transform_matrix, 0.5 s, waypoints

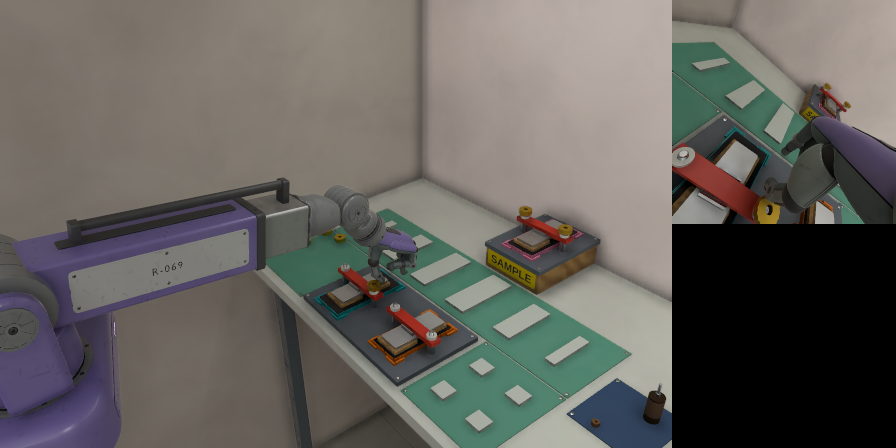R 673 204 65, 0 0 -100, 97 23 0, 19, tips 19 23 121, 15 78 123, 6 36 87, -9 31 78, -18 32 70. Base. Camera 273 -715 766, 26 83 -50, 94 -34 -7
matrix: -0.229 0.973 -0.002 0.673 0.973 0.229 -0.002 0.204 -0.001 -0.003 -1.000 0.065; gripper: 0.019; thumb: 0.019 0.023 0.121; index: 0.015 0.078 0.123; middle: 0.006 0.036 0.087; ring: -0.009 0.031 0.078; little: -0.018 0.032 0.070
base: 0.000 0.000 0.000

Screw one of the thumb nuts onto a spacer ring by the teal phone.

matrix: -0.233 0.972 0.000 0.655 0.972 0.233 -0.003 0.180 -0.003 -0.001 -1.000 0.064; gripper: 0.025; thumb: 0.011 0.017 0.122; middle: 0.006 0.037 0.087; ring: -0.008 0.032 0.078; little: -0.018 0.033 0.071
